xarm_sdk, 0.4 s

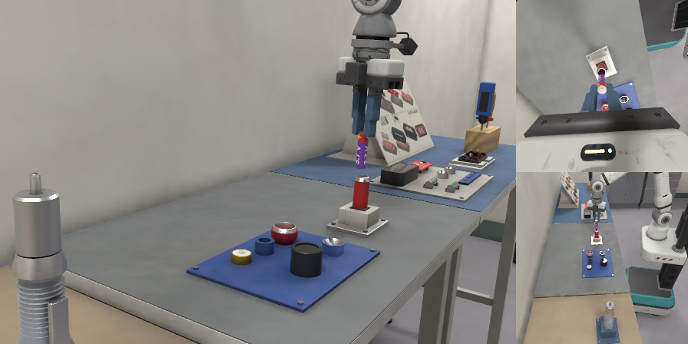R 503 141 981, 0 1 -100, -100 9 0, 17. Camera -62 930 1121, 71 -67 -23, -68 -73 4
arm.set_servo_cartesian([503.2, 141.5, 981.3, -179.8, 0.5, -95.4])
arm.set_gripper_position(132)

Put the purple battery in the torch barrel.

arm.set_servo_cartesian([502.8, 134.8, 955.8, -179.8, 0.5, -95.4])
arm.set_gripper_position(98)
